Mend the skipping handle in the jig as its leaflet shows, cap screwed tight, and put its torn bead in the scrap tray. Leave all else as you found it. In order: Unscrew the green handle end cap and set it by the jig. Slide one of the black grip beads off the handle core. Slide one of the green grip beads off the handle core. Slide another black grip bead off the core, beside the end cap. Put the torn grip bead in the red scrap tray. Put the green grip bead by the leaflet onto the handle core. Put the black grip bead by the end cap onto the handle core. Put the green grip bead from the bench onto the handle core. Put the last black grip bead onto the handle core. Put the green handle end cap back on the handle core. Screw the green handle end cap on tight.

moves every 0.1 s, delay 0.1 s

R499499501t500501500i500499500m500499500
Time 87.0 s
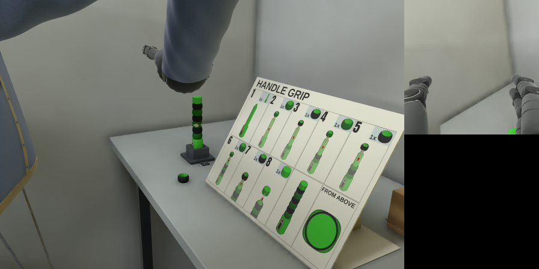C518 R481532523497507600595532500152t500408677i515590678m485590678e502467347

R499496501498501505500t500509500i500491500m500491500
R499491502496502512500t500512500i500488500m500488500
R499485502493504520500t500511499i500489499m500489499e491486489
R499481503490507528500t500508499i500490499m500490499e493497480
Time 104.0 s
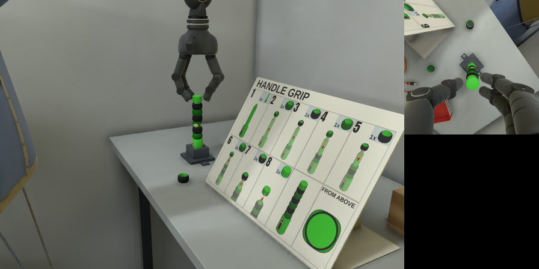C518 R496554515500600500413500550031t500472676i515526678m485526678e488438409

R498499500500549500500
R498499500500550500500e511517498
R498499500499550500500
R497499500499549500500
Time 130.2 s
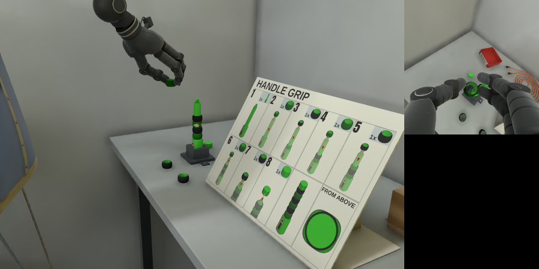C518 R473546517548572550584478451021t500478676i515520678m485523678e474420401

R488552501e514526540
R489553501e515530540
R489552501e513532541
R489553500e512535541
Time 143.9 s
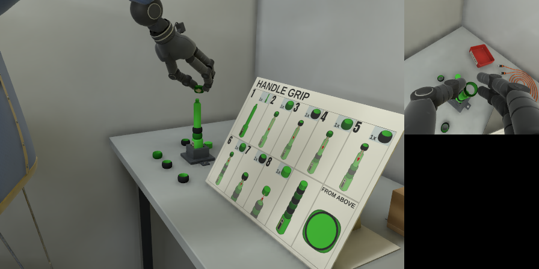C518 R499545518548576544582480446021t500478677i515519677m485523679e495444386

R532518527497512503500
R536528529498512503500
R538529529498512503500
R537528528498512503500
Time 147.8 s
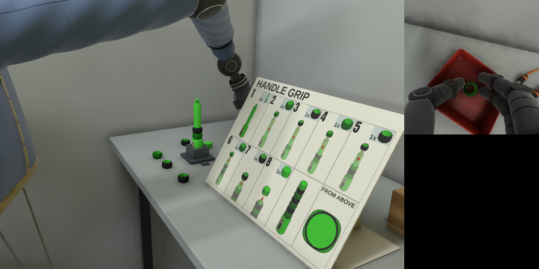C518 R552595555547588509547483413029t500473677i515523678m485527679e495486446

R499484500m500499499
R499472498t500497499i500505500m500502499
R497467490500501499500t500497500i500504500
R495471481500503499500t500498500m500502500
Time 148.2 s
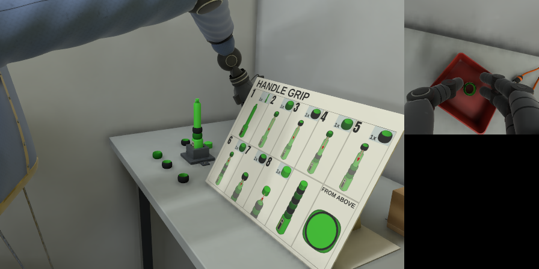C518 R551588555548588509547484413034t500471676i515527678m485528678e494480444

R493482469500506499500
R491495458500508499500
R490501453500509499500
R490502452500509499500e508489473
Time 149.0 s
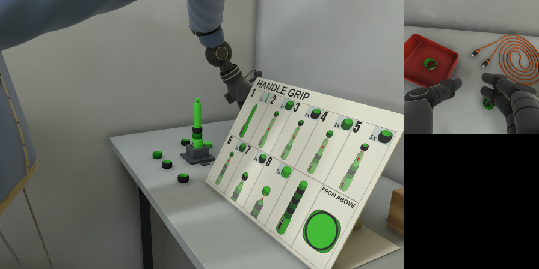C518 R544583520553585499526483405037t500470677i515529678m485529678e498464422

R492501467499507500500e498486489
R495501478499505500500e501496492
R498501490
R499499498
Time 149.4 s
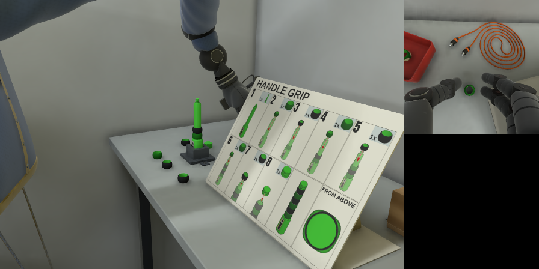C518 R541584507553585495518483403037t500470677i515529678m485529678e497459418

hold
hold
hold
hold
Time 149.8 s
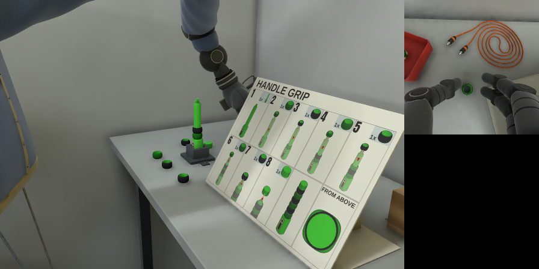C518 R541584507553585494517482403037t500470677i515529678m485529678e497459418

R499500501
R499500502
hold
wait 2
R499509499t500502500i500499500m500499500
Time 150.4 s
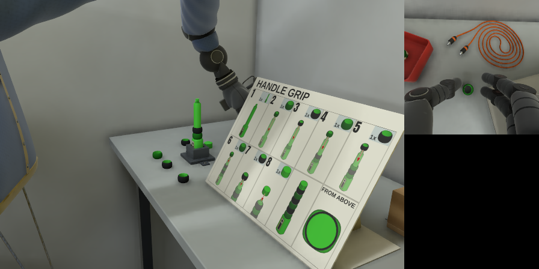C518 R541584508553585494517482403037t500470677i515529678m485529678e497460419

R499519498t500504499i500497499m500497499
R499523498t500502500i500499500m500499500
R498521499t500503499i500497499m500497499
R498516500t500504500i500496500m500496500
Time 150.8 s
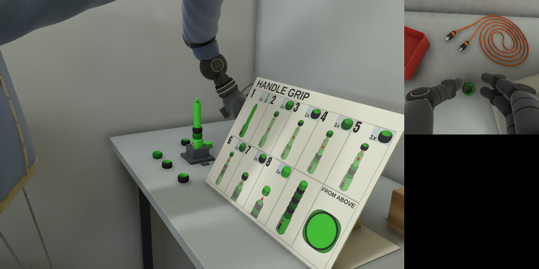C518 R541592507553585494517482403032t500472676i515527678m485528678e499465420

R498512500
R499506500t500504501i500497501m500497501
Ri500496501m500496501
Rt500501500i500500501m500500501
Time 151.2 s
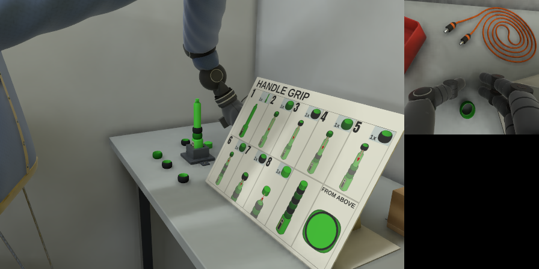C518 R541597507553585494517482403024t500477677i515523678m485524678e500468421

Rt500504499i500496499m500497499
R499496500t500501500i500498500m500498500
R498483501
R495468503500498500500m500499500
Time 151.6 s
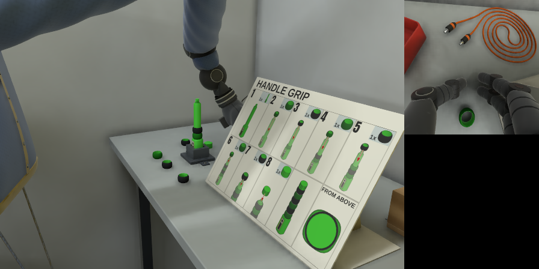C518 R541596507553585494517482403019t500479676i515520678m485521678e500466420

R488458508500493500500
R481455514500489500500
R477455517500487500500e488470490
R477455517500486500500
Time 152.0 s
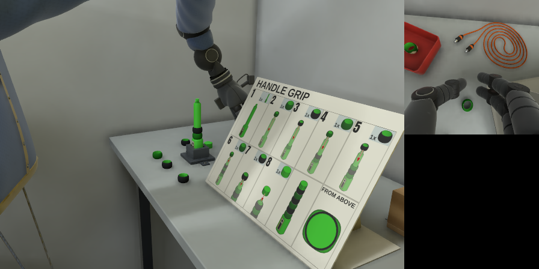C518 R535578511553585500529482406019t500479677i515520678m485520678e495453416

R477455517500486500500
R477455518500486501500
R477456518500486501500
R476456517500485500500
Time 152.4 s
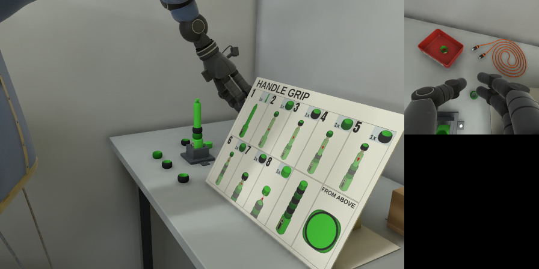C518 R525559519552585511548482414019t500479677i515520678m485520678e490442411

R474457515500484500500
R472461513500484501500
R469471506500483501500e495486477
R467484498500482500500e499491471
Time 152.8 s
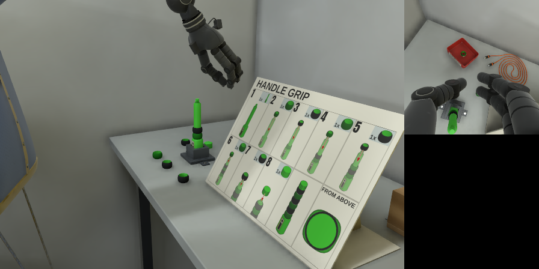C518 R514542525548585523567482428019t500479677i515520678m485520678e485433404

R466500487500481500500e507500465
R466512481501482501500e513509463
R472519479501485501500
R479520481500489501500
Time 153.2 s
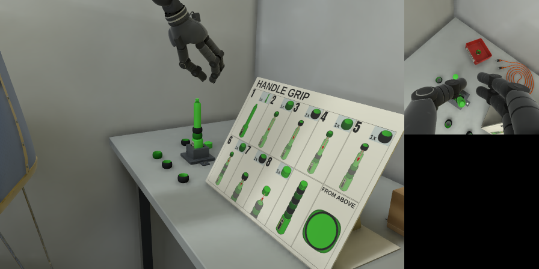C518 R499543520541584535583482448019t500479677i515520678m485520678e488434390

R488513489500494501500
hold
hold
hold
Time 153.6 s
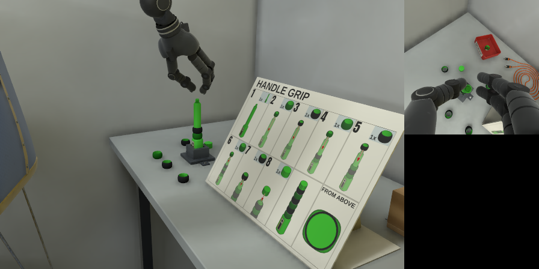C518 R495548516537584538587482454019t500479677i515520678m485520678e490436386

R514500509499504501500t500496500i500504500m500504500
R530503517498507502500t500491500i500509500m500509500
R540510519497510503500
R542517514498513503500
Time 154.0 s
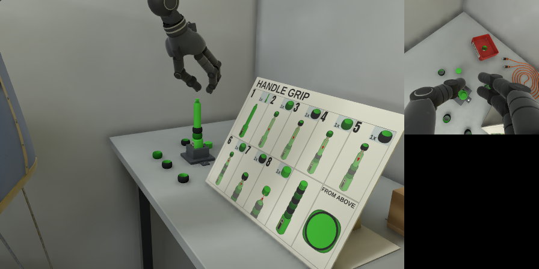C518 R504549520538586534584484449030t500473677i515525678m485525678e491439393

R538526504498514503500e508518521
R532534493498513502500
R523539484498512502500
R516542478498511502500
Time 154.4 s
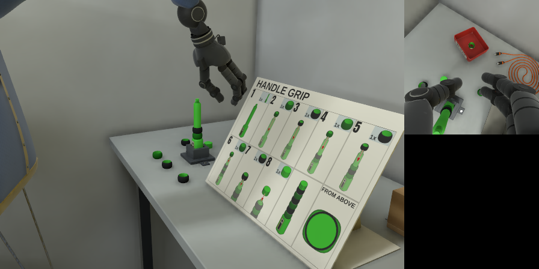C518 R520562520538589524574486434036t500470677i515529679m485529678e496448399

R513542476498511501500
R512540476498510501500
R509533481498508501500
R506523487499506501500
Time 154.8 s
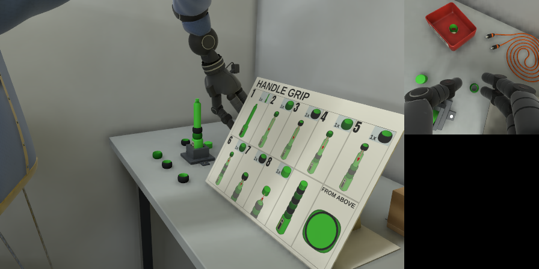C518 R526580509539591516563486424037t500470677i515529679m485529678e501457399

R502512493
R500503498499501500500
hold
hold
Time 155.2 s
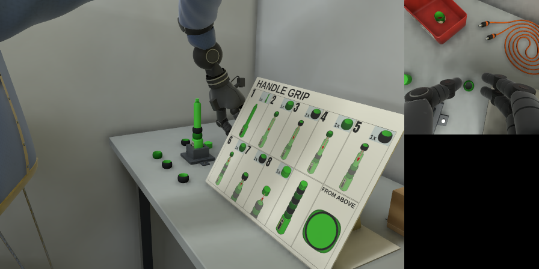C518 R528585506539591513560486421037t500470677i515529679m485529678e502459399

R500509501t500501500i500499500
R501519500t500504499i500496499m500497499
R501523500t500502500i500498500m500498500e506515504
R500520500t500503499i500497499e505513504
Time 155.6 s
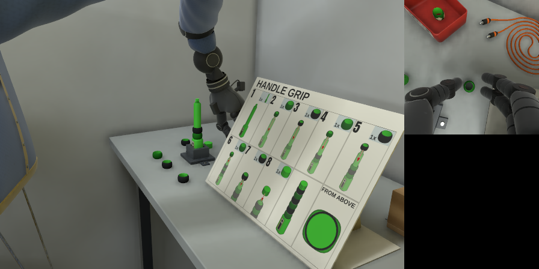C518 R528590506538591513560486421033t500472676i515527678m485528678e503463400

R499516501t500502500i500497500m500498500e504511503
R498512501t500504500i500495500m500495500
R498506500
Rt500504500i500496500m500496500
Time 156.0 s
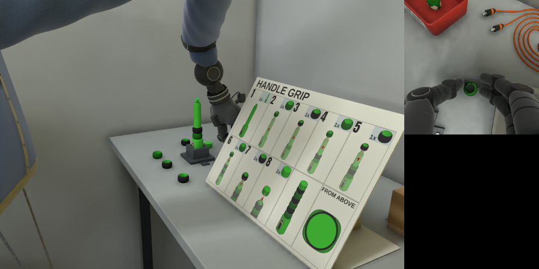C518 R528597506539591513560486421026t500475676i515523678m485525678e504467401

R499499501t500501500i500499500m500499500
Rt500502499i500499499m500499499
hold
Rt500503499i500498499m500497499
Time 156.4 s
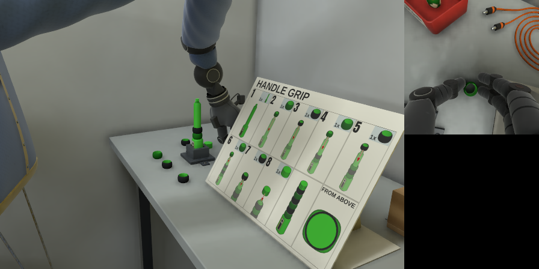C518 R528597506539591513560486421023t500477676i515521678m485524678e504467401

R499490501t500502500
R498475502500499500500
R494462506500498500500
R489456512500495500500
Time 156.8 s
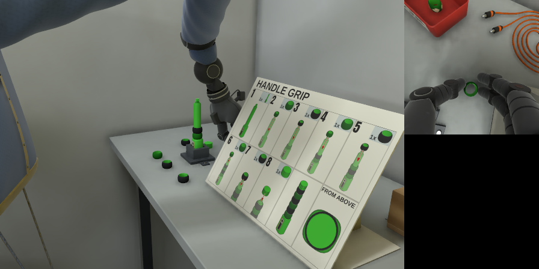C518 R528590507538591513561486422022t500477676i515520677m485524678e502461400

R486453517500494500500
R485453520500493500500
R485453520500492500500
R485453519500493500500t500502499e485474503
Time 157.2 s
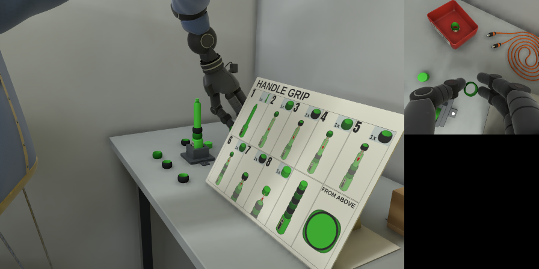C518 R522571514537591517568486428022t500477676i515519677m485523678e497450400

R484453519500493500500t500503499i500499500
R483453520499492500500m500496499
R480454517499491501500
R475457514500490501500
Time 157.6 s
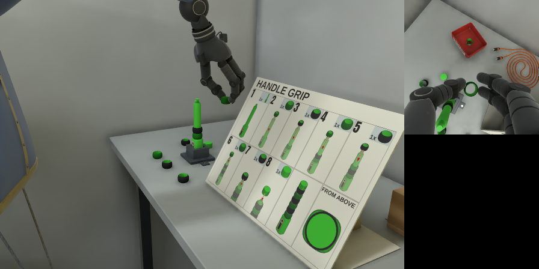C518 R515550522535591521576485436021t500478676i515519677m485524678e490438401

R469471503500488500500
R463494489500487500500
R465512480500489500500
R474520479500492501500
